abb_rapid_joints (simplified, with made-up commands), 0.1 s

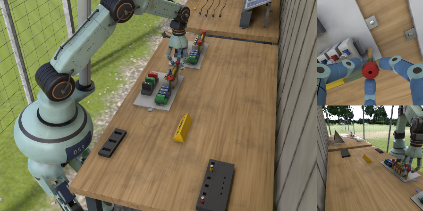R joints -73 39 74 -11 64 24, 163 577 95, 1 1 -100, 60 80 1, 30, tips 0 -23 146, 20 11 147, -20 11 146. Torso joints 228. Base. Camera 929 -682 935, -46 65 -60, 82 57 0
MoveAbsJ [-73.4,39.3,73.5,-10.6,64.2,24.4], v10, fine, tool0;
g_MoveTo 29.9;
Set_thumb [0.0,-22.9,146.1];
Set_index [20.1,11.5,146.8];
Set_middle [-19.8,11.3,146.3];
Set_torso [228.2];
Set_base [0.0,0.0,0.0];

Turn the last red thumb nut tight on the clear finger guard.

MoveAbsJ [-73.3,39.3,73.5,-10.3,64.2,-3.8], v20, fine, tool0;
Set_thumb [0.0,-22.3,146.1];
Set_index [19.3,10.9,146.8];
Set_middle [-20.0,11.3,146.2];
Set_base [0.2,-0.1,0.0];
